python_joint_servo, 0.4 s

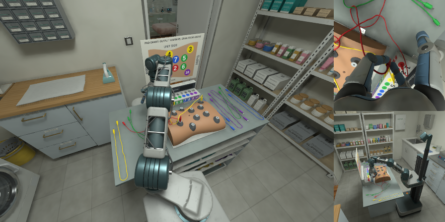R joints -45 73 45 45 -58 90 49, 615 -40 1038, 0 0 -100, 95 -32 -1, 6, tips 0 -12 157, 96 0 156, 0 12 157, -97 0 156. Torso joints 595. Base. Camera 15 132 1570, 65 -27 -71, -38 -93 0
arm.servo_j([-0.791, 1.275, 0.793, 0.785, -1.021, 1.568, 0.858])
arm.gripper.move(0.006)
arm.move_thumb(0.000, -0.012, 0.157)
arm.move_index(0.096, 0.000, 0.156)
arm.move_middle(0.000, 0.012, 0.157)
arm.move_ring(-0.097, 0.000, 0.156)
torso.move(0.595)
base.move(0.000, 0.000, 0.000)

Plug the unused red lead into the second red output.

arm.servo_j([-0.356, 0.838, 0.758, 0.805, -0.753, 1.576, 0.784])
arm.gripper.move(0.000)
arm.move_thumb(0.000, 0.001, 0.150)
arm.move_index(0.097, 0.000, 0.156)
arm.move_middle(0.000, -0.009, 0.144)
arm.move_ring(-0.098, 0.000, 0.155)
base.move(0.000, 0.000, -0.001)
